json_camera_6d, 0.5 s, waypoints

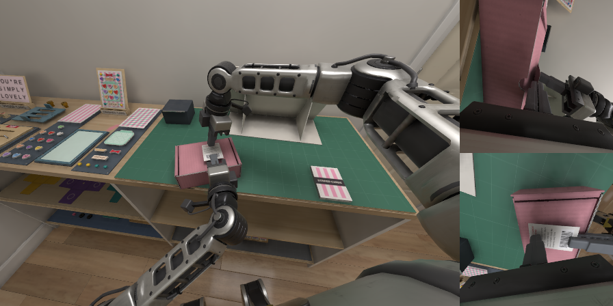R -62 -36 508, -22 68 70, 40 72 -57, 0. L -48 19 463, -22 -58 78, -3 -80 -60, 0. Base. Head -14 45. Camera 435, 0 -71 -71
{"right": {"position": [-0.062, -0.036, 0.508], "rotation": [0.890, -0.149, 0.430, 0.397, 0.718, -0.572], "gripper": 0.000}, "left": {"position": [-0.048, 0.019, 0.463], "rotation": [-0.975, 0.158, -0.156, -0.032, -0.796, -0.605], "gripper": 0.000}, "base": [0.000, 0.000, 0.000], "head": [-0.238, 0.786]}

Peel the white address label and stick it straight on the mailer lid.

{"right": {"position": [-0.062, -0.025, 0.519], "rotation": [0.890, -0.148, 0.431, 0.397, 0.719, -0.571], "gripper": 0.000}, "left": {"position": [-0.048, 0.018, 0.463], "rotation": [-0.975, 0.159, -0.157, -0.032, -0.796, -0.604], "gripper": 0.013}, "base": [0.000, 0.000, 0.000], "head": [-0.236, 0.785]}
